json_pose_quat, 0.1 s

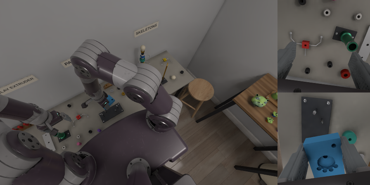R 354 10 134, 0 0 -100, 96 29 0, 56. L 348 267 192, 0 1 -100, -8 100 1, 94. Base. Camera -5 -32 889, 37 -23 -90, -53 -85 0
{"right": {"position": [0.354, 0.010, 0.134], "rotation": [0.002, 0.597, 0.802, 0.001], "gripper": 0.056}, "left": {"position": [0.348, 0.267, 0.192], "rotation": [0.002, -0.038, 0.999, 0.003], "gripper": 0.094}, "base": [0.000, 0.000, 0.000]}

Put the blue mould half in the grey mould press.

{"right": {"position": [0.344, 0.018, 0.127], "rotation": [0.002, 0.657, 0.754, 0.002], "gripper": 0.046}, "left": {"position": [0.348, 0.267, 0.191]}}
